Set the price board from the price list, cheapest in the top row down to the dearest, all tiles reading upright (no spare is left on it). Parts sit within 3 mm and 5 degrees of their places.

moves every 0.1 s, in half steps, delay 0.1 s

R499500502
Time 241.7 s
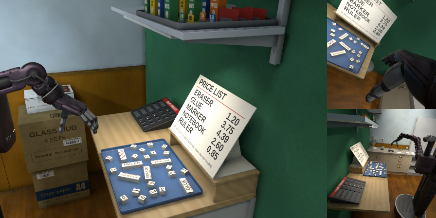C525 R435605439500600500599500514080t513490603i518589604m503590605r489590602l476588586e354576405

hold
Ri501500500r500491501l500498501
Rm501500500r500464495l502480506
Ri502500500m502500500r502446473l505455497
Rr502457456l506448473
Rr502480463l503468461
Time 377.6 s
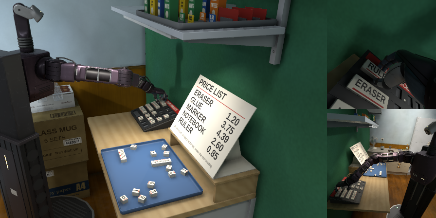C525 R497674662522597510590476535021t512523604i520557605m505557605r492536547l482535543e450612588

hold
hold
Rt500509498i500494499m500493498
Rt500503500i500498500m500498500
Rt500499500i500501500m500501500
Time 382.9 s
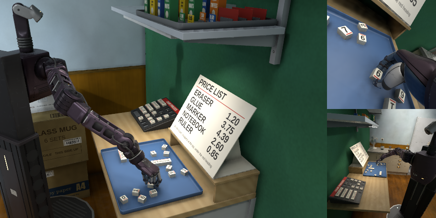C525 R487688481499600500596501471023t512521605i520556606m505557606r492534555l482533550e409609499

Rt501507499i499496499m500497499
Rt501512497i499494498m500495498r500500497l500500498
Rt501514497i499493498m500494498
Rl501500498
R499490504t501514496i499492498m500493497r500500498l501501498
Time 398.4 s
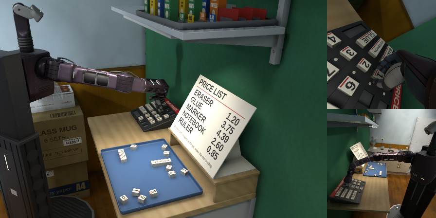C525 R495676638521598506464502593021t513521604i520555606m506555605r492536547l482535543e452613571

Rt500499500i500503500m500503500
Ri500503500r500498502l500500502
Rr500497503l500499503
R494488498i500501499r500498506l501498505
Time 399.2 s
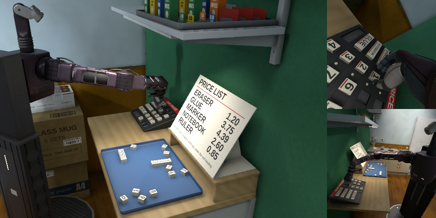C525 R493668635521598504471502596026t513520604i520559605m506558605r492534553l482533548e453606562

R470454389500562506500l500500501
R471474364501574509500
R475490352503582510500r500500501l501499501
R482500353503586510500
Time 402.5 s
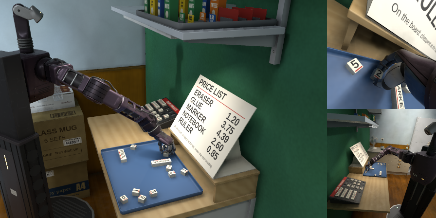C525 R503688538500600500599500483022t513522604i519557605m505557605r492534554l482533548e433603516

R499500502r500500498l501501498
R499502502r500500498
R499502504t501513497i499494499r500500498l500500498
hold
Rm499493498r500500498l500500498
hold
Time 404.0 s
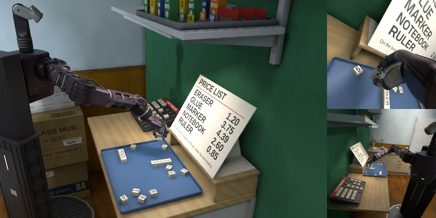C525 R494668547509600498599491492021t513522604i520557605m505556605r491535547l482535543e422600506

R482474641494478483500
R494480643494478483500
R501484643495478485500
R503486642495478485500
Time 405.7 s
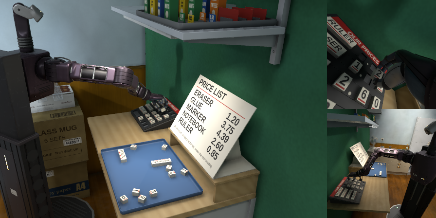C525 R499669626539592499587463533021t513522604i520557605m505556605r491535547l482535543e453603560

hold
R499496497
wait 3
R497510501497498501500
R499520502497496501500
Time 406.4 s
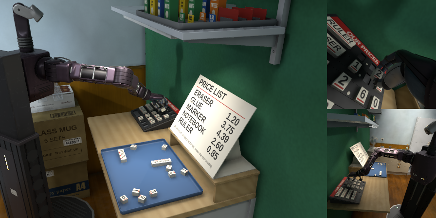C525 R499669625539592499587463533021t513522604i520557605m505556605r491535547l482535543e453603559

R501524503497496501500
R503520503
R501516503
R499512502
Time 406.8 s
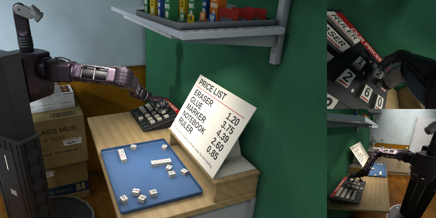C525 R499673626539592499586464536021t513522604i520557605m505556605r491535547l482535543e453604561

R495506502500500504500
R493504502505500510500
R498502499511496521500
R506504496515494529500
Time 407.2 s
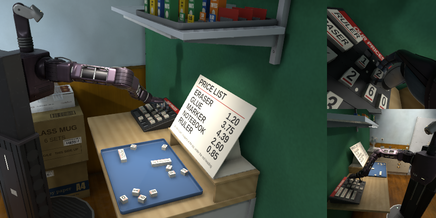C525 R499675626535594501588467535021t513523604i520557605m505557605r491535547l482535543e453605560

R506504496513494524500t500511497r500501500
R503504497
hold
hold
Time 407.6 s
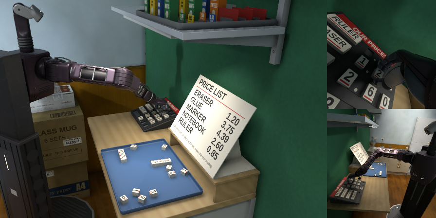C525 R500676626522597508590477536021t512523604i520557605m505557606r491536547l482535543e453604558

hold
hold
Rt501509498i500495499m500494498
Rt500503499i500498499m500498499
Rt500499500i500501500m500501500
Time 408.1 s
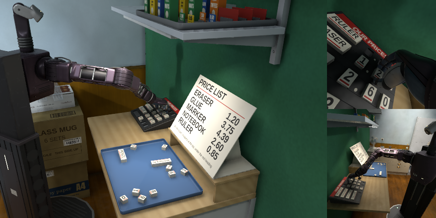C525 R500676626522597508590477536021t512523604i520557605m505557606r491536547l482535543e452604558

Rt500497500i500503500m500503500
Rt500497500i500504500m500504500
Rt500497500
Ri500501500m500501500r500499502l500499501
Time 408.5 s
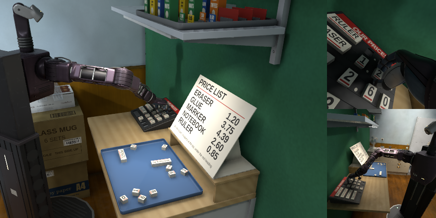C525 R500676626522597508590477536028t512520604i520561605m505561606r491536547l482535543e452604558

Rr500497503l500498505
R498496499r500499505l500499503
R494480498r500499504l501498503
R490462492500502500500l501499503
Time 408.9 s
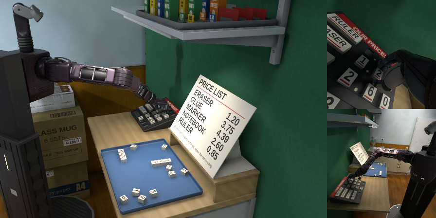C525 R500676626522597508590477536030t512518604i520561605m505561606r492534551l482534546e452604557

R486450463501510503500r500500502
R484456428504518506500i500499500m500499500r500500503l500500503
R481474389507528509500t501505499i500497499m500497499r500500502l500500501
R475496365508538514500t500502500i500497500m500497500r500500502l500500501
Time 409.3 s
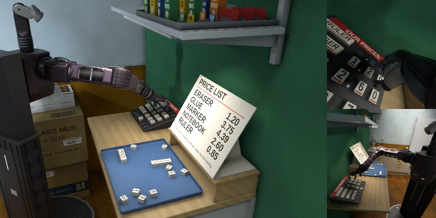C525 R498668617520598508593478528029t512518604i520561605m505561605r492534554l482532549e449601544

R468514356509544516500t501504500m500498500r500501500
R463524357511546517500t500500501r500500501e447502402
R466530355512546515500t500504499i500498499m500498499r500500499e441504406
R474530356514546514500t500499500i500499500m501500500r500500501e438504413
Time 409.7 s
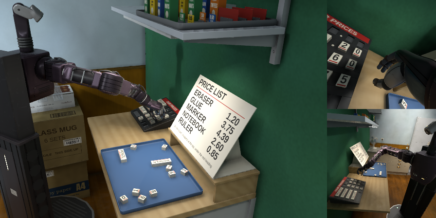C525 R492670592514599510599486502024t513522604i520558605m505558605r492534555l482532550e443601529

R497526358514546514500i500501500m500501500e440504427
R521522363512542513500i500501501m500501501
R543524384509534510500
R553528413506524507500
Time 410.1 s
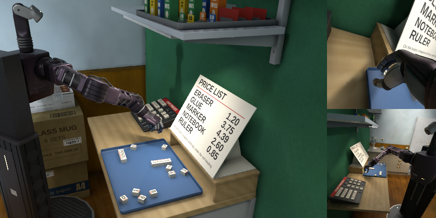C525 R492676561508598517595498468024t513521604i520558605m505558606r492534556l482532550e430601512

R549532454
R536530483500506500500r500500499
R517518500
hold
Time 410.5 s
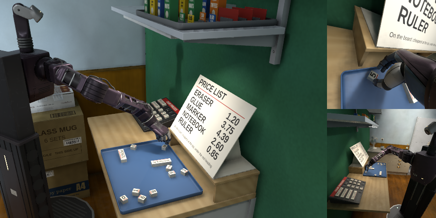C525 R501682552508598518592500461024t513521604i520558606m505558606r492534556l482532550e433602516

hold
hold
R499500502
R499508502
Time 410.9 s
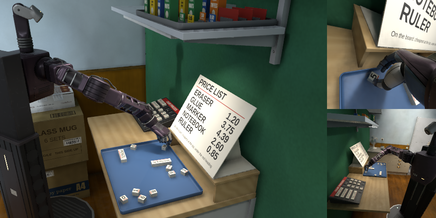C525 R501682552508598518592500460024t513521604i520558606m505558606r492534555l482532550e433602516

R499520502
R497528501
R497528503
R497522501t500504500i500493499m500494499e517494519
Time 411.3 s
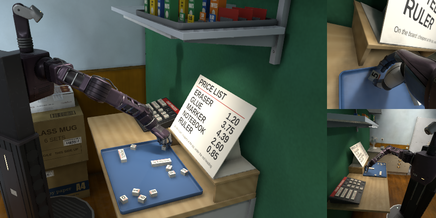C525 R501685552508598518592500460024t513521604i520558606m505558606r492534555l482532550e434602517

R499512502e517492519
R499506502t500504500i500494500m500494500
Ri499500500m500499500
Rt501509498i499498499m500498499r500500499l500501499
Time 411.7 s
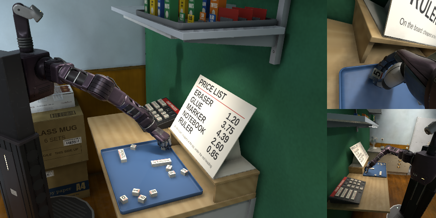C525 R501689552508598518592500460019t513522605i520553605m505554605r492534555l482532550e437601520

Rt501514496i499496498m500496497r500500497l501500498
Ri499494498l501500498
Rt501514496i499492498m499493498l501500498
Rm499493498r500500498l501500498
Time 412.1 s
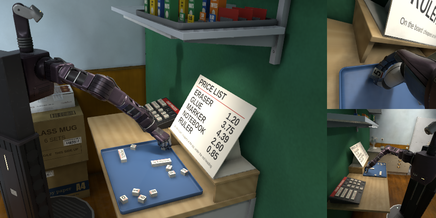C525 R501689552508598518592500460017t513524604i520554605m505554605r492534552l483533547e437601520

Rr500500498l500500498
R499500504i499493498r500500498l500500498
hold
Rr500500498l500500498
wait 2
R491482501r500501498l500501499
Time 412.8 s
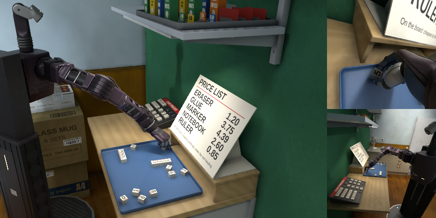C525 R501689552508598518592500460017t513524604i520554605m505554605r492534549l482533544e437601520

R482462498500502500500
R475434493504508501500
R468416499506514502500
R453416534508522503500
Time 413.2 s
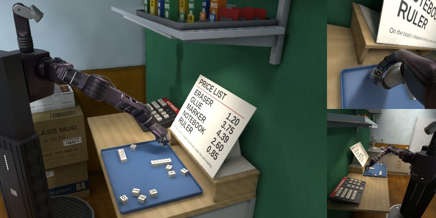C525 R498680551508598519590501457017t513524604i520554605m505554605r492535548l482534543e433600515

R445430576509528503500r499501499l500501499
R466450609514534503500
R501468624514538503500
R539484627511540504500
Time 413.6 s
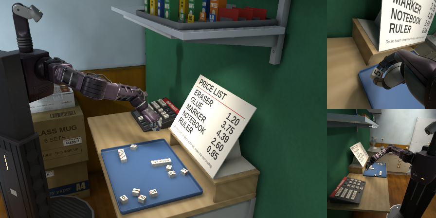C525 R490667566511596525580506440017t513524604i520554605m505554605r491535547l482535542e431599514

R561488625511540504500
R565484624509540503500
R554478626508538501500
R539474632506536500500
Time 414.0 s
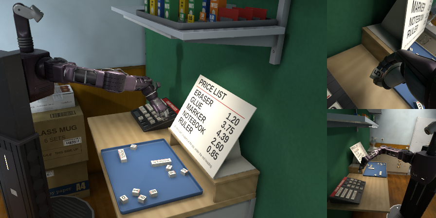C525 R502664590515595528561513422017t513524604i520554605m505554605r491535547l482535542e447600537

R531474631503534499500
R526488614501530498500
R524510590499524497500
R516534555501514498500
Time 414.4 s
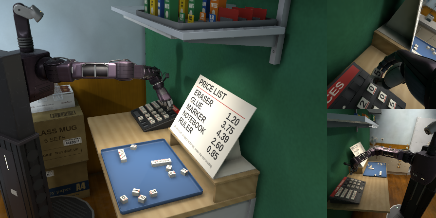C525 R508661614521594525542515410017t513524604i520554605m505554605r491535547l482535542e453597567

R511536528501506498500e495510560
R504524508501502498500
hold
hold
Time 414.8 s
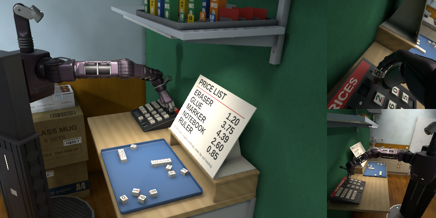C525 R511667620523594524537514408017t513524604i520554605m505554605r491535547l482535542e452599581

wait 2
R498498499
R498500499
R500508500500500494500
R501518503502498488500
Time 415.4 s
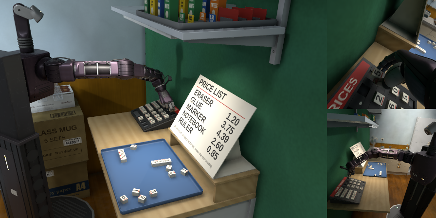C525 R511667620524594524538514408017t513524604i520554605m505554605r491535547l482535542e452600581

R501520503502498488500
R502518501
R502514501
R502512501
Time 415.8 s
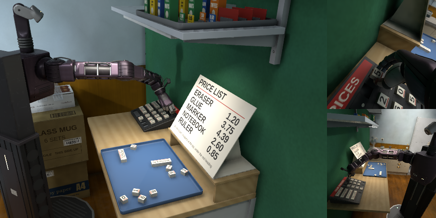C525 R512672620529592526539513409017t513524604i520554605m505554605r491535547l482535542e452602581

R504506500499502497500
R504502500495502490500
R500502500489504477500
R494506504484506469500
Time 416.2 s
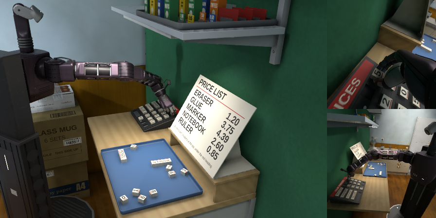C525 R513673620533591523539509408017t512524604i520554605m505554605r491535547l482535542e452603583

R494508504487506476500
R494506504
hold
hold
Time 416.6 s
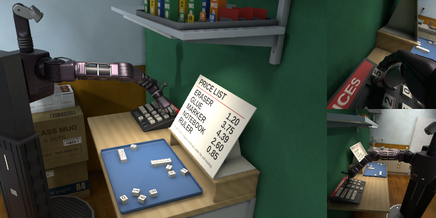C525 R513674620545588516536498407017t512524604i520554605m505554605r491535547l482535542e451605586

hold
Rt500507498i500496499m500497499
Rt499500500i500499500m500499500
Rt500498500i500502500m500502500
Rt500496500i500504500m500504500
hold
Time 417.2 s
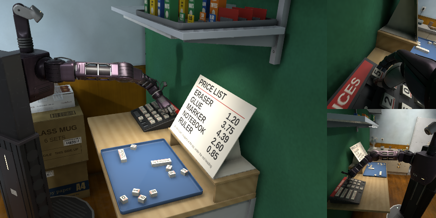C525 R513674621545588516536498407020t512523604i520555606m505555605r491535547l482535542e451605586

Rt500498500
hold
hold
R496490499
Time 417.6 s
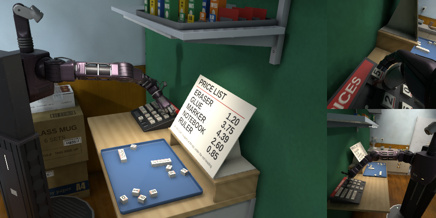C525 R513674621545588516537498407025t512520604i520558606m505557605r491535547l482535542e451605587

R492474497m500502501
R488456481499490502500m500501500r500500501l500500501
R483444453496474505500r500498503l500499503e517450408
R471448423494452511500r500499505l501498505
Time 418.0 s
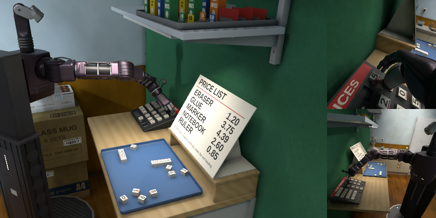C525 R511669619544588517540498409026t512520604i520558606m505559605r491535547l481535543e452602583

R455464402491432514500r500499503l500499503
R435482397487420517500r500500502l500500502
R424492400486416516500r500501503l500500501
R422492410485422512500
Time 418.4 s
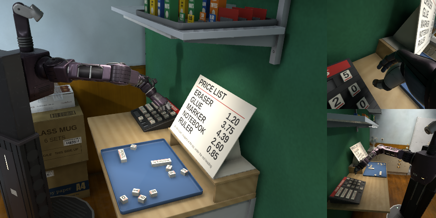C525 R501662601524593527577498436026t512520604i520558606m505559605r491534551l481533547e451597550

R432492419486434508500l501500501
R443492434490454505500r500500502l501500501
R458494453492476504500l500500501
R475496474l500500501
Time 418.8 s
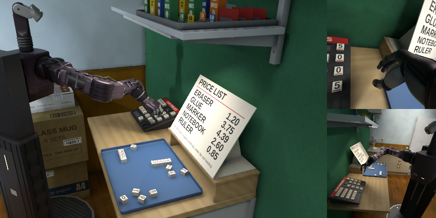C525 R487661585509596525596499472026t512520604i520558606m505559605r491535555l482533548e435605519

R489498490499498502500r500499501l500500501
R496500499
hold
Rl501500501
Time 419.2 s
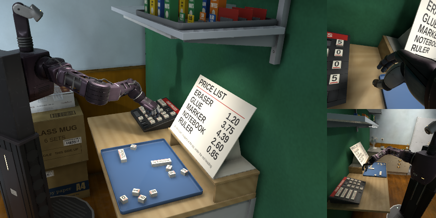C525 R486661583508596525596499473026t512520604i520558606m505559605r491534556l482533549e433605517

B500499499
B498496491
B494490475
B489484457
B486478443
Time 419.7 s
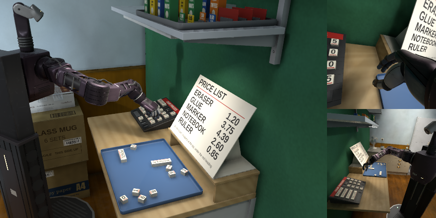C525 R488661574509597524595499469026t512520604i520558606m505559605r491534556l482533550e431605506

B484474435
B483474433
R497498504 B484475436
B487479445
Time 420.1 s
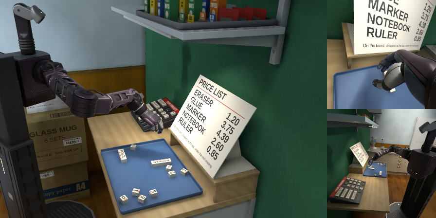C525 R491661533513596523587500451026t512520604i520558606m505559605r491534556l482533550e422605477

B490484459
B494491476
hold
hold
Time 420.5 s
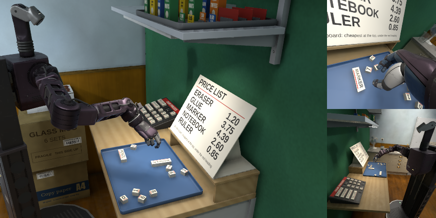C525 R488661510516596522582500443026t512520604i520558606m505559605r491534556l482533550e417605466

hold
hold
hold
hold
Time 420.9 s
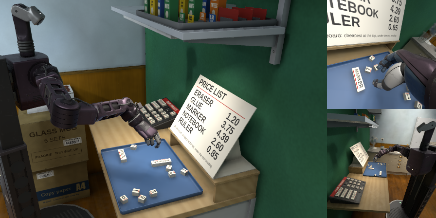C525 R488661511516596521582499443026t512520604i520558606m505559605r491534556l482533550e417605466

hold
hold
R498502486498492500500t500498500i500502500m500502500
R499508466496482502500
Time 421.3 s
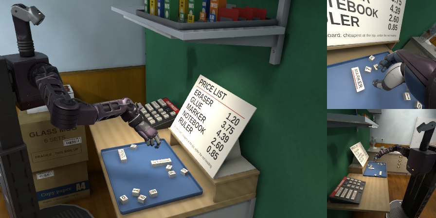C525 R488661511516596521582499443026t512520604i520558606m505559605r491534556l482533550e417605466

R499514438492468504500i500502500
R499518420488452506500
R502524402484436506500
R506528396482426504500
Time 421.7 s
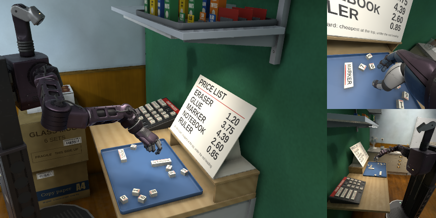C525 R488664500509598519592500461030t512518604i520561606m505561605r491534556l482533550e409604462

R507528406482432500500
R509526422484442498500
R507526432484450498500
R505536438486452498500
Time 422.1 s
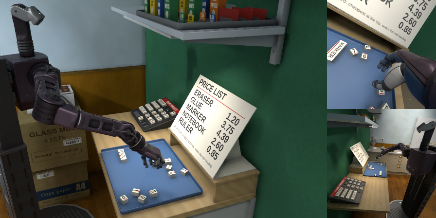C525 R489670480500600509600499509030t512518604i520561606m505561605r491534556l482533550e407597461

R501550442486452498500
R501554460490460498500
R500546482494474498500
R500528498496486498500
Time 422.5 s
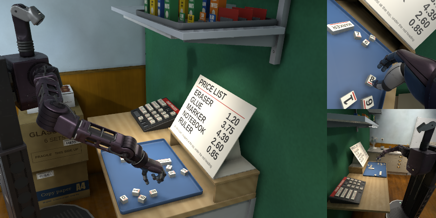C525 R490678469500600502594500534030t512518604i520561606m505561605r491534556l482533550e409606462

hold
hold
hold
hold
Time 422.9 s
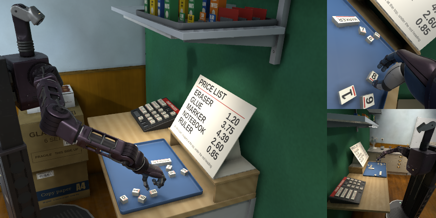C525 R490682468501600500592499540030t512518604i520561606m505561605r491534556l482533550e409609463

R498512504500500502500
R498524504
R498530504
R500524504t500505500i500494500m500495500
R500516502
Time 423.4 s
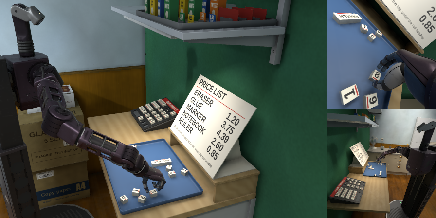C525 R490686469500600500592500540030t512518604i520561606m505561605r491534556l482533550e411611464

R498508502t500505500i500494500m500495500
Rt500499500i500498500
R498502502t501505499i499496499m500498499r500500499
Rt501510497i499494498m500496498r500500497l500500498
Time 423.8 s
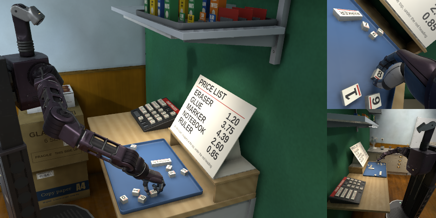C525 R490688469500600500592500540023t512521605i520557606m505557605r491534556l482533550e411613464

Rt502515496i499493498m500495498
hold
R498488504i499493498r500500498l501500498
R498468504t501514497r500500498
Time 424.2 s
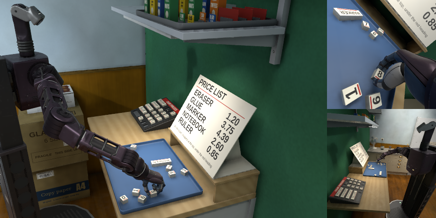C525 R490688469500600500592500540021t513522604i520555606m505556605r491534553l482533548e411613464

R500444514m500495498r500500498l501500498
R500426532
R499426568502500500500r500500498l500500498
R498438608504500500500
